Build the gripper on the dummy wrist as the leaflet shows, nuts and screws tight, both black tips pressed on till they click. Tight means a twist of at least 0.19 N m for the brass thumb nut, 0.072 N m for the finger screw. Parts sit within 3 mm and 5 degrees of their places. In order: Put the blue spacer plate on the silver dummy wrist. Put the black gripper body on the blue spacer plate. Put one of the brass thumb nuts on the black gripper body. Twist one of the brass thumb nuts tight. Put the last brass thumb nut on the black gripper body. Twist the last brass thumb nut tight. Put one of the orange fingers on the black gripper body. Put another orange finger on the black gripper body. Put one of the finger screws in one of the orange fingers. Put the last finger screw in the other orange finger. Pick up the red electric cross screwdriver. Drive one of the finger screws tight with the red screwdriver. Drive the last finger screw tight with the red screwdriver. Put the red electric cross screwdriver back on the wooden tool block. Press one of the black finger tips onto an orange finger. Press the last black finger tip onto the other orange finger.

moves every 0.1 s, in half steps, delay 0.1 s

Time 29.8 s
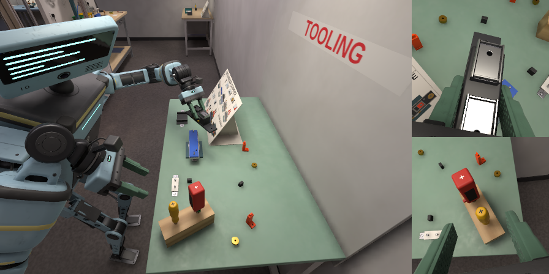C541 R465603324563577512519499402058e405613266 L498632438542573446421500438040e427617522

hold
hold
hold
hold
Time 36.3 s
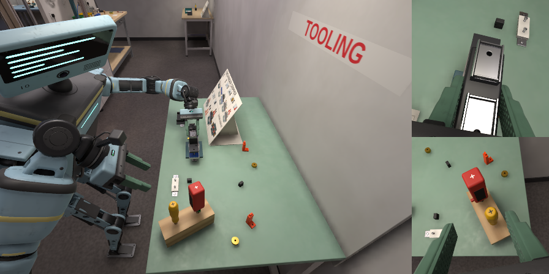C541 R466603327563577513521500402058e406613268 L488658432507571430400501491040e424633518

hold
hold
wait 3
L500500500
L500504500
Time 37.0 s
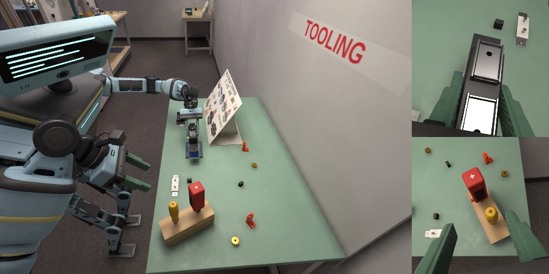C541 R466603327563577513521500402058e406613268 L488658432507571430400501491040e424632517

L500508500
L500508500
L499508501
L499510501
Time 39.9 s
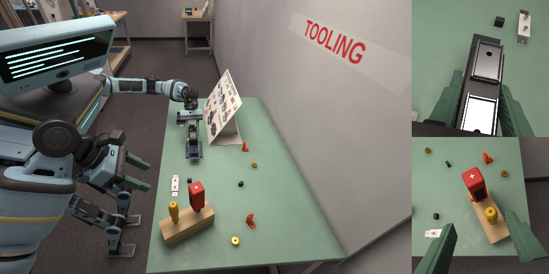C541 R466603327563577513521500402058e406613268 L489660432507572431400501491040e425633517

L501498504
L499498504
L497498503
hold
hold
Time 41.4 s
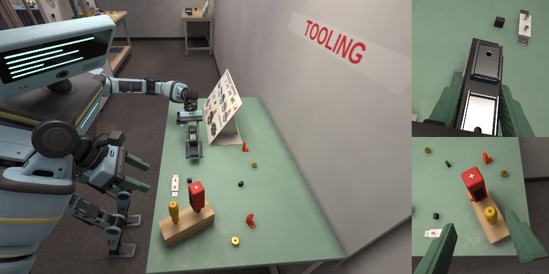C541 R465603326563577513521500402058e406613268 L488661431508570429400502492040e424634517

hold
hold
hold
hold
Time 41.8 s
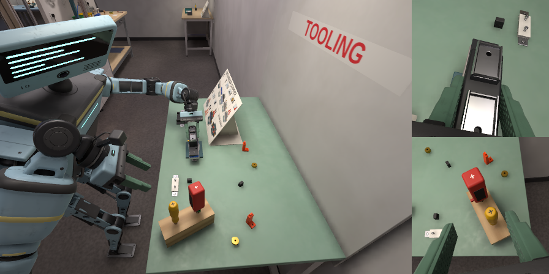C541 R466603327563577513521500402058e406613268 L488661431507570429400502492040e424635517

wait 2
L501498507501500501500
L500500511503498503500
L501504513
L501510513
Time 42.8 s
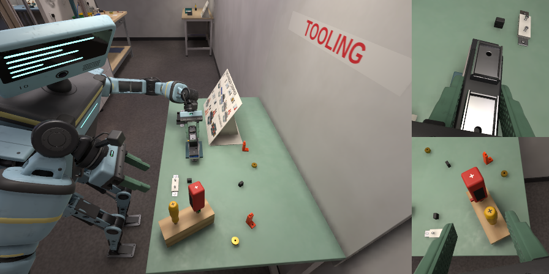C541 R465603327563577513521500402058e406613268 L488661431508570429400502492040e424635517

L503498503500500500500
hold
hold
hold
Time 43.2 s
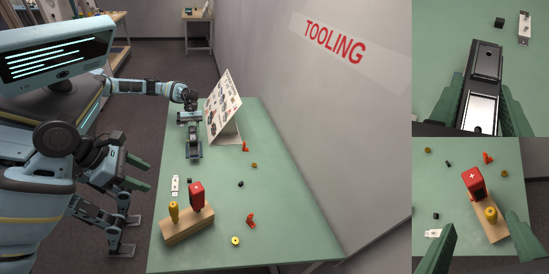C541 R466603327563577513521500402058e406613268 L489661431507570429400502492040e424635517

hold
hold
hold
L501500504
L504500504
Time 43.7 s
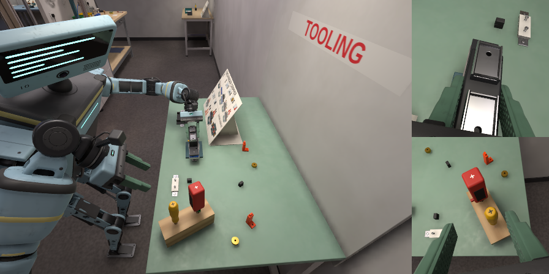C541 R466603327563577513521500402058e406613268 L489661431507570429400502492040e424635517

L504500507
hold
L500500508
L497500508
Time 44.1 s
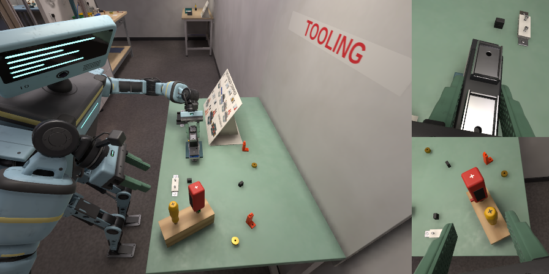C541 R466603327563577513521500402058e406613268 L489661431507569428400502493040e424635517

L496500507
hold
L494500506
L493500504
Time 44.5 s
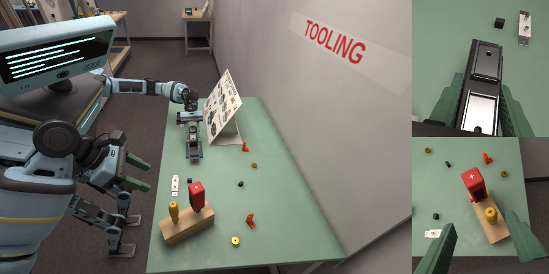C541 R466603327563577513521500402058e406613268 L489661431508569428400504493040e424635517

hold
L493500501
L497500500
L499500499
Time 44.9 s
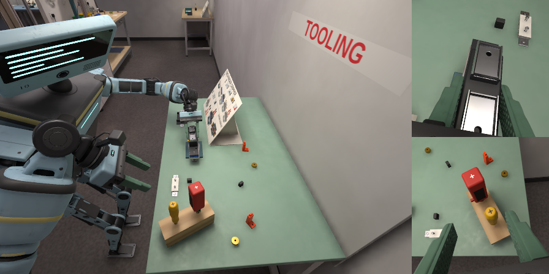C541 R466603327563577513521500402058e406613268 L488661431509570429400503491040e423635517

L501500499
L501500499
L503500500
hold
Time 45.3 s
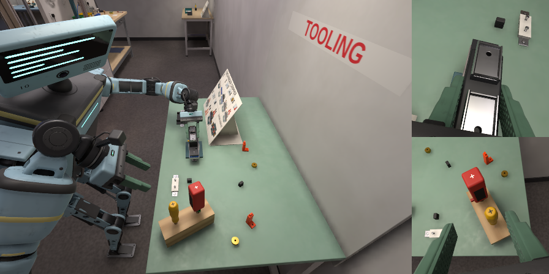C541 R466603327563577513521500402058e406613268 L489661431508570429400502492040e424635517

L504500501
L506500503
L504500504
L503500506
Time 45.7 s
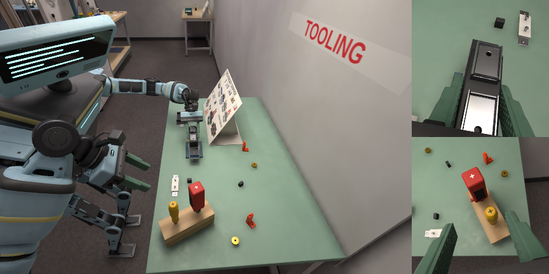C541 R465603327563577513521500402058e406613268 L489661431507570429400502492040e424635516

L500498506
L497498503
hold
hold
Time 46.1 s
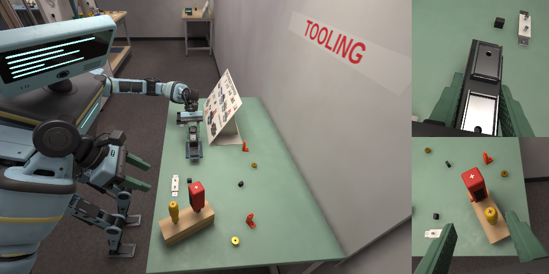C541 R466603327563577513521500402058e406613268 L489661431507570429400503493040e424635516

hold
hold
L500498503500500500500
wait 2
L499480504
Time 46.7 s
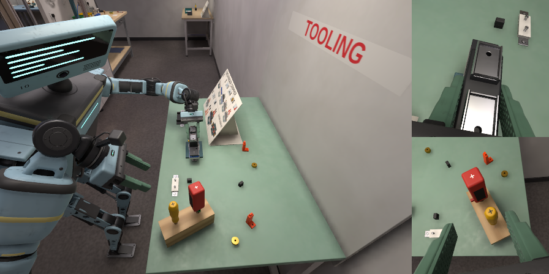C541 R466603327563577513521500402058e406613268 L489661431507569428400503493040e424635516

L496464501
L480454494503498500500
L462456487504498501500
L447458479503500503500
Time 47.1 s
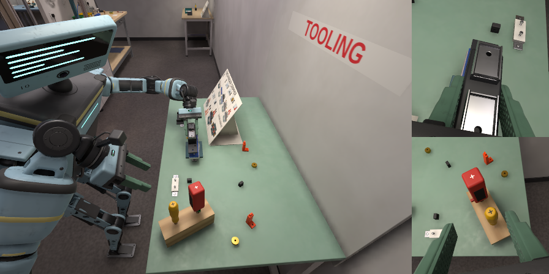C541 R466603327563577513521500402058e406613268 L486655430507571430400502492040e424633517

L444462476503500503500
L451472478504500504500
L462482484
L480490491
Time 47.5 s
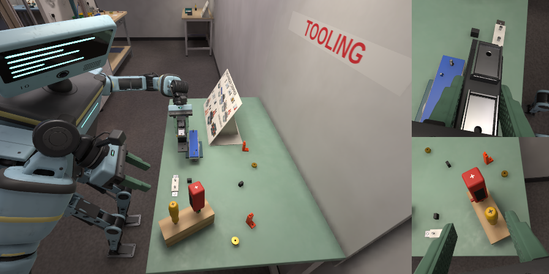C541 R466603327563577513521500402058e406613268 L475648425506573432400500491040e424629519

hold
hold
L525508512
L550520524500502500500
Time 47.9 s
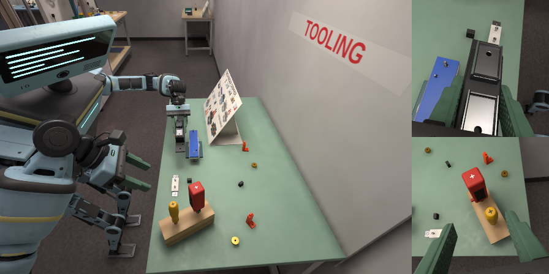C541 R466603327563577513521500402058e406613268 L474648425506573432400500492040e424629520

L565528529499504501500
L565530527
L546528519
L524524510
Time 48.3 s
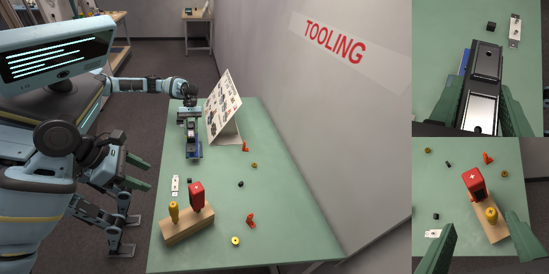C541 R466603327563577513521500402058e406613268 L488655431504573432400499494040e426631516

L511516506
L504510504501500499500
hold
L501504501
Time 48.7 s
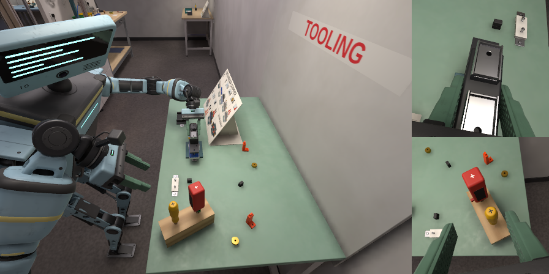C541 R466603327563577513521500402058e406613268 L490658432504572430400500494040e426633515

hold
hold
hold
L501504499506500500500
L503508497
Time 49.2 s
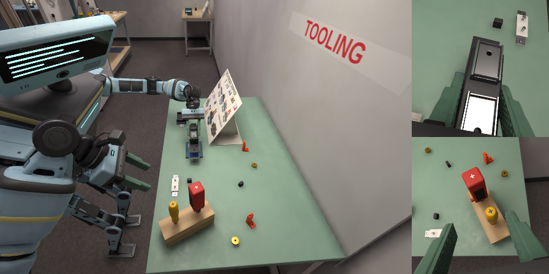C541 R466603327563577513521500402058e406613268 L490658432504572431400500494040e426633515

L503510497
L500512500
L499512501
L499514501
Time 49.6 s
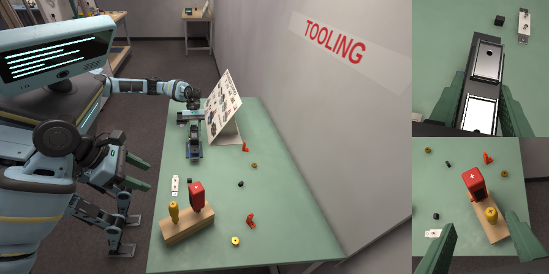C541 R466603327563577513521500402058e406613268 L490659432504573431400500494040e427633514

L500518500
L500498500501500501500
hold
hold
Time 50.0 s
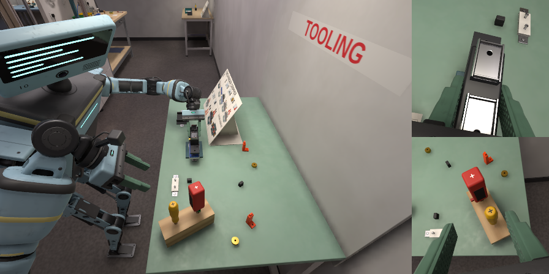C541 R466603327563577513521500402058e406613268 L490659432504573431400500494040e427633514

hold
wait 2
L500500500503500500500
L501500501
L503500503
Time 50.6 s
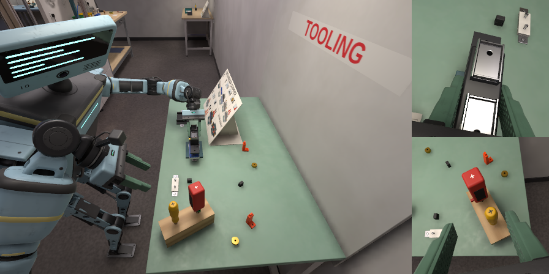C541 R466603327563577513521500402058e406613268 L490659432504573432400500494040e427633514

L501502504
hold
L497500503
hold
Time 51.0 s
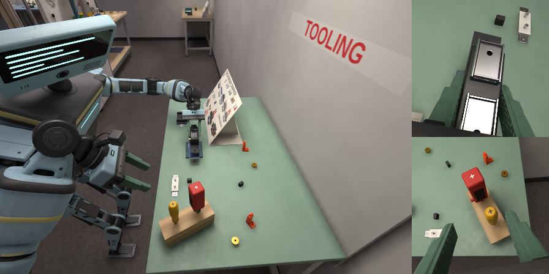C541 R466603327563577513521500402058e406613268 L490660432504573432400500495040e427633514

L496500501
L496500499
L497500497
L499500496
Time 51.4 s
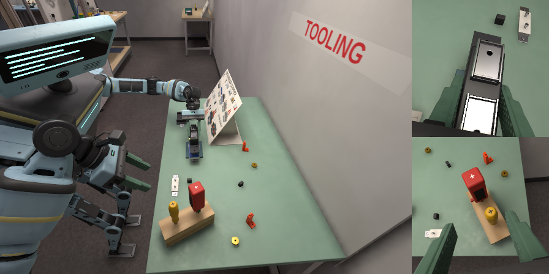C541 R466603327563577513521500402058e406613268 L490660432504573432400500494040e426633515

L500500494
L501500496
L503500497
L504500499
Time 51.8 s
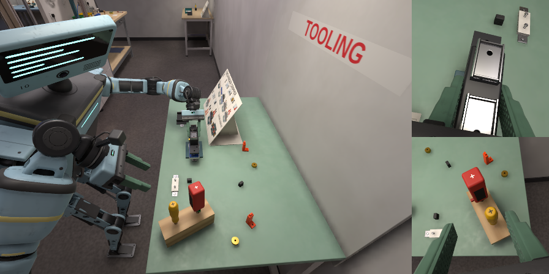C541 R466603327563577513521500402058e406613268 L490660431504573432400500494040e427633514

L504500501
hold
L504500504
L501500504
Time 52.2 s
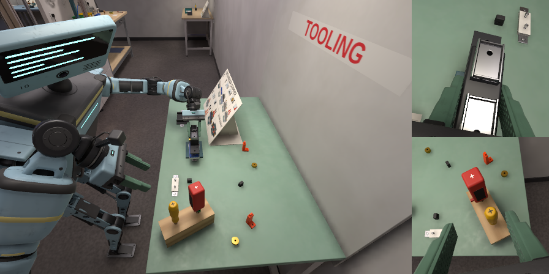C541 R466603327563577513521500402058e406613268 L490660431503574432400499495040e427633514

hold
L496500501
hold
hold
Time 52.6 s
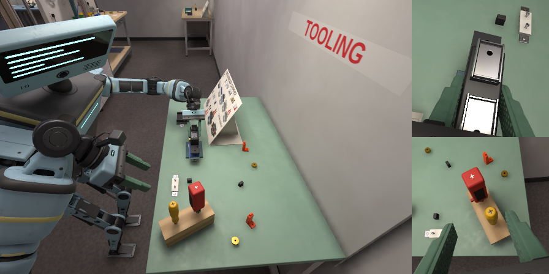C541 R466603327563577513521500402058e406613268 L490660432504574432400500494040e427633514

hold
hold
L500498500503500500500
hold
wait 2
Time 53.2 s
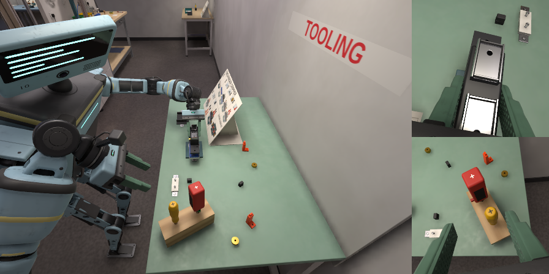C541 R466603327563577513521500402058e406613268 L490659432504574433400500494040e427633514

L501500501
L506500503
L504500504
L501500504
L496500504
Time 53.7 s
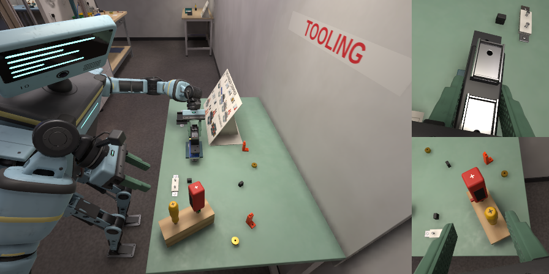C541 R466603327563577513521500402058e406613268 L491660432504574433400500494040e427633514

hold
L496500501
L494500500
L496500499
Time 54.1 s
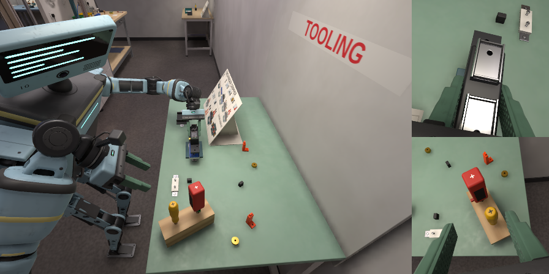C541 R466603327563577513521500402058e406613268 L490660432504574433400500494040e427633515

L496500496
hold
L499500493
hold
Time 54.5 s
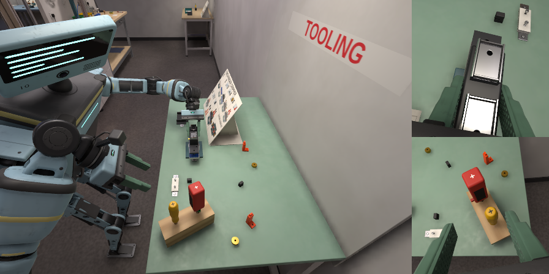C541 R466603327563577513521500402058e406613268 L489660432504575434400500494040e427633515

L501496496
L504496496
hold
L506496497
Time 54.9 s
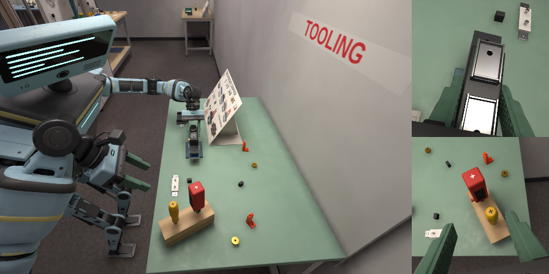C541 R466603327563577513521500402058e406613268 L489660432503575434400499495040e427632514

L509496497
hold
L508496500
L507496502
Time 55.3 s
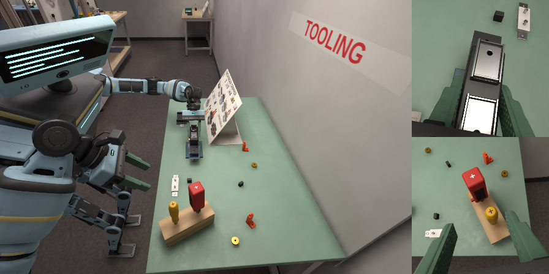C541 R465603327563577513521500402058e406613268 L490660432502575434400499496040e428632513

hold
L504496501
L501496501
hold
hold
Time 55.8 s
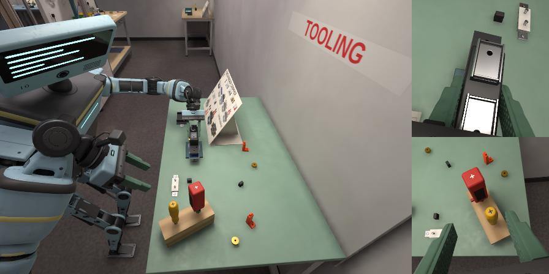C541 R466603327563577513521500402058e406613268 L490660432503575434400499495040e427632514

hold
L504498501496496499500
L504500501492496497500
L506504500
L504508501
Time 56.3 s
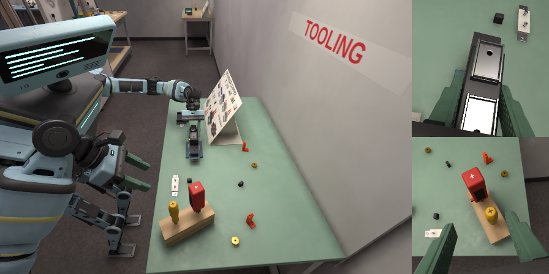C541 R465603327563577513521500402058e406613268 L490660432503573432400500495040e427633514

L506514503
L506514503
L506516503
L507518504
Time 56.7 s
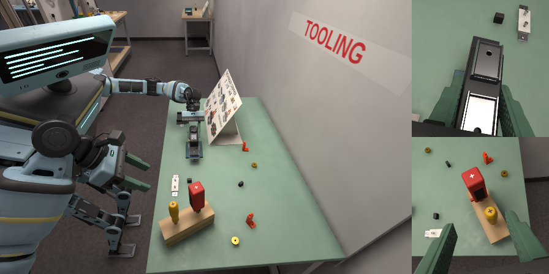C541 R465603327563577513521500402058e406613268 L490661431503573432400500495040e427634514

L501498501500500500500
L504498504500498500500
hold
hold
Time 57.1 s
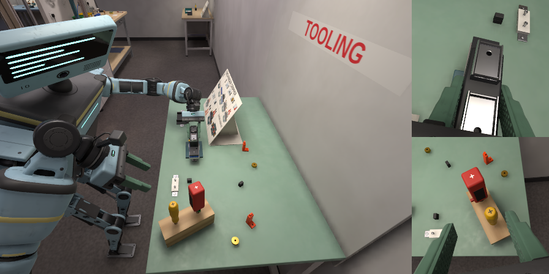C541 R466603327563577513521500402058e406613268 L490661431502573432400499496040e426634514

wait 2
L504498504499496499500
L507498504499494499500
L508500509499492499500
L508504509
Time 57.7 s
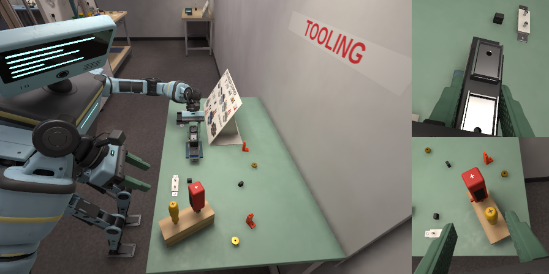C541 R466603327563577513521500402058e406613268 L489661431503573432400499495040e426634514

L508508509
L510514507
L510518507
L510522507
